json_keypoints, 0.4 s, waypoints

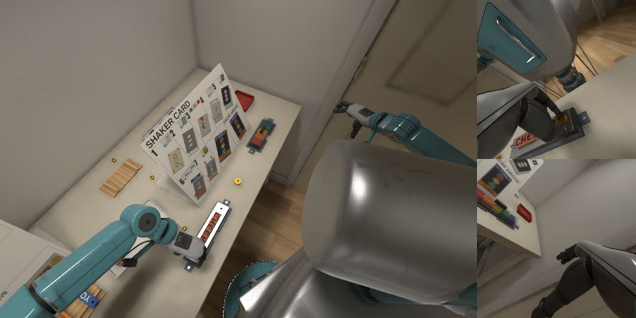R 398 -522 931, 29 -25 -92, 95 -7 32, 96, tips 15 -12 123, 21 106 124, 4 106 125. L 313 173 845, 0 0 -100, 73 68 0, 12, tips 17 -28 124, 15 -66 126, 7 -44 68. Base. Camera 167 146 1528, 43 -33 -84, -55 -83 4
{"right": {"points": [363.4, -491.8, 1041.4, 343.5, -518.0, 912.2, 453.2, -526.0, 949.0], "thumb": [15.1, -12.0, 123.1], "index": [21.2, 105.7, 124.2], "middle": [4.1, 106.4, 125.3]}, "left": {"points": [312.6, 172.2, 965.4, 324.5, 183.5, 845.5, 300.8, 161.5, 845.4], "thumb": [16.7, -27.6, 124.4], "index": [14.9, -66.2, 125.6], "middle": [6.6, -43.5, 68.4]}, "base": [0.0, 0.0, 0.000]}

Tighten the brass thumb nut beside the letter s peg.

{"right": {"points": [363.4, -491.7, 1041.6, 343.4, -517.9, 912.5, 453.1, -525.9, 949.2], "thumb": [15.0, -12.0, 123.1], "index": [21.2, 105.6, 124.3], "middle": [4.0, 106.3, 125.3]}, "left": {"points": [312.6, 172.2, 965.4, 320.0, 179.4, 845.4, 305.3, 165.8, 845.4], "thumb": [13.4, -39.4, 122.4], "index": [18.1, -53.7, 122.9], "middle": [6.6, -43.6, 69.6]}, "base": [0.0, -0.1, 0.000]}
